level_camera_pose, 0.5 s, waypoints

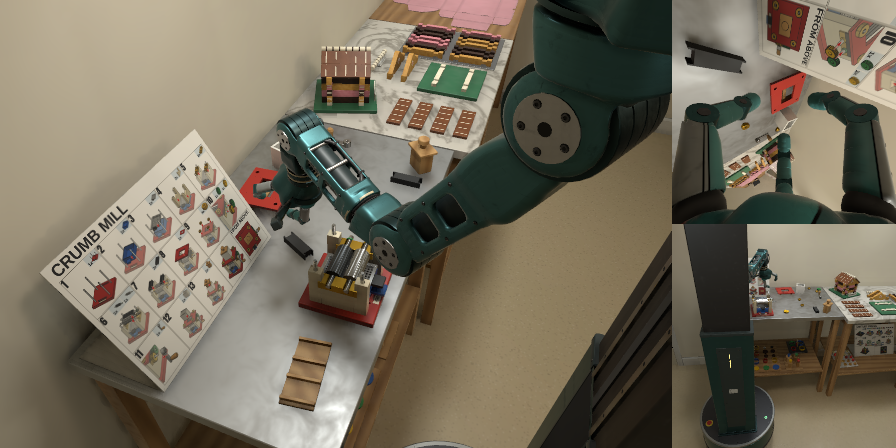R -117 689 810, -38 73 56, -48 -68 56, 64, tips 0 -40 152, 35 20 153, -35 20 152. Base. Camera 1700, 0 69 72, 100 0 0
R471672452462573556452432556064t500500500i500500500m500500500 B500500500

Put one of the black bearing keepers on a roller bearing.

R470676454478577560500438579064
